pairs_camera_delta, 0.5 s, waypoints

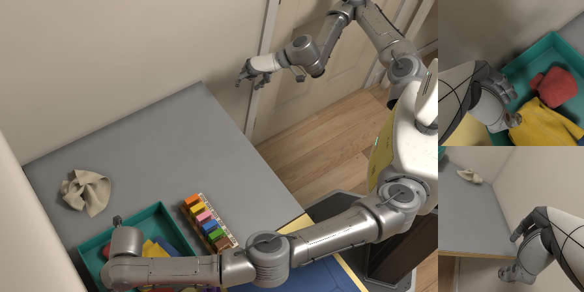R 98 -204 1761, -36 50 79, -93 -14 -34, 34, tips 13 16 134, 16 86 135, 7 47 80, -11 43 71. L -250 349 1430, 30 29 91, 78 -62 -6, 26, tips 15 -30 134, 25 -72 136, 7 -72 135, -11 -73 131. Base. Camera 1504, 6 -52 -85

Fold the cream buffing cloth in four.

R: position x=+1 y=+0 z=-1 rotation rx=+0.0 ry=+0.0 rz=+0.0 grip=+1 thumb thumb_x=+0 thumb_y=+0 thumb_z=+0 index index_x=+0 index_y=+0 index_z=+0 middle middle_x=+0 middle_y=+0 middle_z=+0 ring ring_x=+0 ring_y=+0 ring_z=+0 | L: position x=+28 y=-66 z=-81 rotation rx=-13.5 ry=-18.1 rz=+10.2 grip=+1 thumb thumb_x=+0 thumb_y=+0 thumb_z=+0 index index_x=+0 index_y=+0 index_z=+0 middle middle_x=+0 middle_y=+0 middle_z=+0 ring ring_x=+0 ring_y=+0 ring_z=+0 | base forward=+0 left=+0 turn_left=+0.0
